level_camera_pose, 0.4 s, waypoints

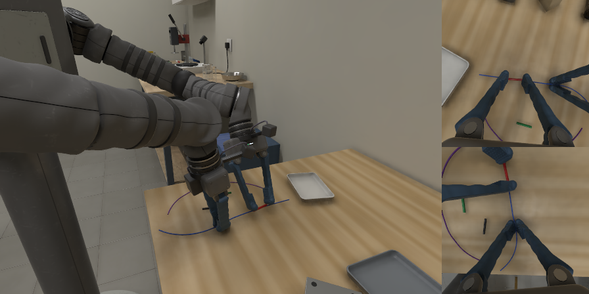R -7 401 473, 18 98 10, 49 0 -87, 0. L 88 384 528, 23 87 -44, -89 0 -46, 32. Camera 418, -1 41 91, 100 2 0
R498600368518598510549500413000 L522596382523587456411500454032

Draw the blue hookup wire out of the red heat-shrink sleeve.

R497601368509599505547500412000 L522599382523587456411500454044
